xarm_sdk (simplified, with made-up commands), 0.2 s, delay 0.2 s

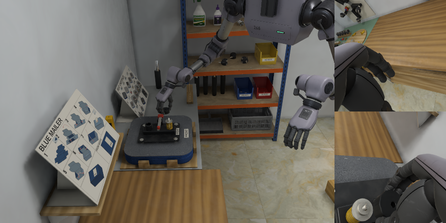R 390 -432 240, 0 0 -100, 100 0 0, 39, tips 15 19 124, 23 72 125, 5 74 125, -12 43 56, -28 40 51. L 389 330 417, 0 0 -100, -100 0 0, 60, tips 15 -9 125, 24 -85 126, 5 -85 125, -14 -85 122, -36 -85 110. Base. Camera 1329 711 1143, -54 -66 -52, -74 67 -7
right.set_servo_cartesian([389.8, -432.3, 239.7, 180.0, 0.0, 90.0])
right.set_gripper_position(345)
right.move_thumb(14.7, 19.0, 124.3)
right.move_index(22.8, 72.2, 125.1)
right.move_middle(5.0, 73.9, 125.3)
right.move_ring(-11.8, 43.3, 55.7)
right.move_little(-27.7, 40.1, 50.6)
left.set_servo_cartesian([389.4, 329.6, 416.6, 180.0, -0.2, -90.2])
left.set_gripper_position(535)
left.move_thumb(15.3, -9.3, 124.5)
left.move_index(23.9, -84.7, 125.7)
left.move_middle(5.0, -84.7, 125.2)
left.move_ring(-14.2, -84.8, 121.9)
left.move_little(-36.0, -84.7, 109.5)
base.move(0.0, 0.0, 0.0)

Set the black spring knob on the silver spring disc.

right.set_servo_cartesian([390.4, -425.9, 236.7, 180.0, 0.1, 90.0])
right.set_gripper_position(213)
right.move_thumb(19.4, 50.1, 115.3)
right.move_index(21.9, 57.3, 121.1)
right.move_middle(5.0, 57.7, 120.0)
right.move_ring(-11.7, 43.4, 55.7)
right.move_little(-27.5, 40.2, 50.5)
left.set_servo_cartesian([389.4, 329.7, 416.7, 180.0, -0.2, -90.2])
left.set_gripper_position(531)
left.move_thumb(15.3, -9.6, 124.5)
left.move_index(24.0, -84.5, 125.7)
left.move_middle(5.0, -84.6, 125.2)
left.move_ring(-14.1, -84.3, 121.8)
left.move_little(-35.9, -84.7, 109.5)
base.move(-0.2, -0.1, 0.0)
